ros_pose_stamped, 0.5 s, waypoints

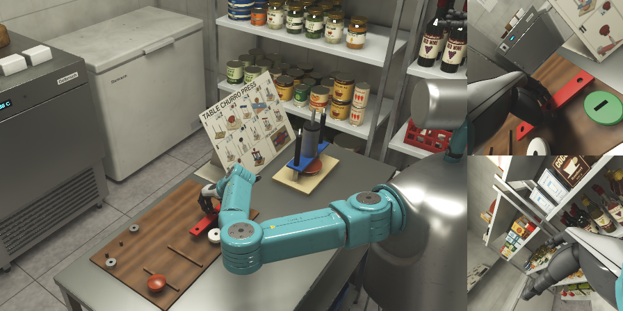R 499 -316 547, 86 50 3, 50 -86 -2, 96, tips 15 -12 123, 21 106 124, 4 106 125. L 495 468 48, 1 1 -100, -87 -49 -1, 24, tips 15 -27 124, 24 -67 125, 6 -67 125. Base. Camera -437 817 991, 74 -33 -59, -41 -91 0
right_pose: {position: {x: 0.4994, y: -0.3160, z: 0.5471}, orientation: {x: -0.674, y: -0.174, z: -0.692, w: 0.194}}
right_gripper: {position: 0.0960}
right_thumb: {thumb_x: 0.0150, thumb_y: -0.0120, thumb_z: 0.1231}
right_index: {index_x: 0.0212, index_y: 0.1056, index_z: 0.1243}
right_middle: {middle_x: 0.0040, middle_y: 0.1063, middle_z: 0.1253}
left_pose: {position: {x: 0.4950, y: 0.4685, z: 0.0477}, orientation: {x: -0.864, y: 0.503, z: -0.002, w: 0.006}}
left_gripper: {position: 0.0244}
left_thumb: {thumb_x: 0.0151, thumb_y: -0.0271, thumb_z: 0.1242}
left_index: {index_x: 0.0239, index_y: -0.0665, index_z: 0.1251}
left_middle: {middle_x: 0.0061, middle_y: -0.0665, middle_z: 0.1249}
base: {forward: 0.0000, left: 0.0000, turn_left: 0.000}

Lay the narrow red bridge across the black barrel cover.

right_pose: {position: {x: 0.4993, y: -0.3161, z: 0.5470}, orientation: {x: -0.674, y: -0.174, z: -0.692, w: 0.194}}
left_pose: {position: {x: 0.5273, y: 0.4052, z: 0.1411}, orientation: {x: -0.862, y: 0.507, z: -0.003, w: 0.006}}
left_gripper: {position: 0.0094}
left_thumb: {thumb_x: 0.0171, thumb_y: -0.0489, thumb_z: 0.1173}
left_index: {index_x: 0.0225, index_y: -0.0555, index_z: 0.1221}
left_middle: {middle_x: 0.0057, middle_y: -0.0555, middle_z: 0.1208}
